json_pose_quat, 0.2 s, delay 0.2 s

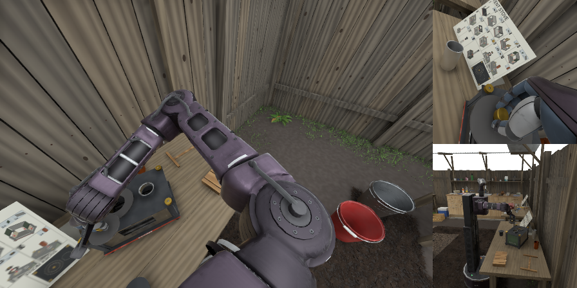R 435 50 974, -2 -2 -100, 84 54 -3, 14, tips 13 25 104, 20 52 105, 5 52 105, -9 35 47, -18 35 43. Base. Head -52 46. Camera 102 -63 1436, 43 -55 -72, -79 -62 0
{"arm": {"position": [0.435, 0.050, 0.974], "rotation": [0.001, -0.482, -0.876, 0.015], "gripper": 0.014, "thumb": [0.013, 0.025, 0.104], "index": [0.020, 0.052, 0.105], "middle": [0.005, 0.052, 0.105], "ring": [-0.009, 0.035, 0.047], "little": [-0.018, 0.035, 0.043]}, "base": [0.000, 0.000, 0.000], "head": [-0.907, 0.801]}

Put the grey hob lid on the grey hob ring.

{"arm": {"position": [0.525, 0.006, 0.954], "rotation": [-0.006, -0.550, -0.835, 0.007], "gripper": 0.001, "thumb": [0.015, 0.041, 0.099], "index": [0.019, 0.044, 0.103], "middle": [0.005, 0.043, 0.102], "little": [-0.018, 0.034, 0.043]}}
